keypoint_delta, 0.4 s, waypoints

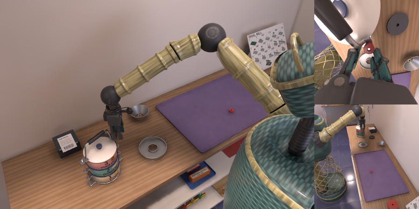R -214 879 831, 1 100 0, 2 0 100, 37. Base. Camera 1087, -2 65 76, 100 3 0

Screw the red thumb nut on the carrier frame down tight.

R498500508525501507474501496 B500500500
